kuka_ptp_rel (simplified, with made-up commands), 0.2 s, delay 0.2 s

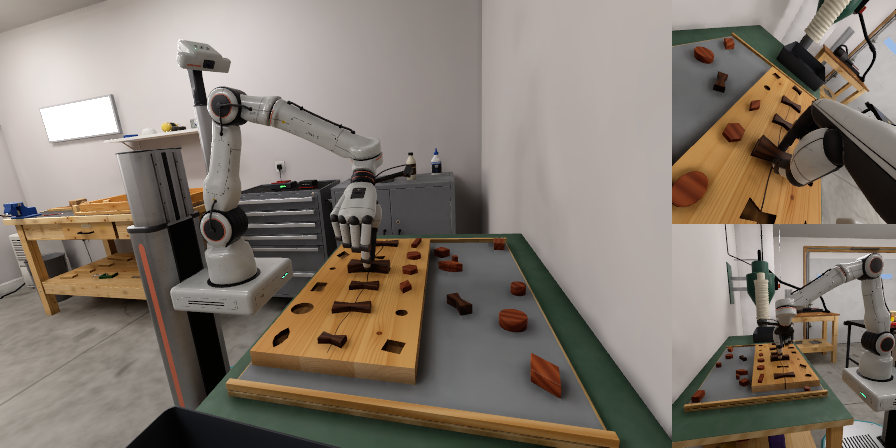R joints -5 8 111 -67 85 89, 541 -107 69, 0 -5 -100, -3 -100 5, 3, tips 22 49 176, 23 84 177, 9 64 90, -15 60 80, -31 60 72. Torso joints 394. Base. Camera 727 -876 369, -31 92 -25, 95 29 -10

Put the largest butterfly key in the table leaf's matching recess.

PTP_REL {A1 -0.08, A2 0.23, A3 0.26, A4 0.07, A5 -0.41, A6 0.56}
GRIP(0.0)
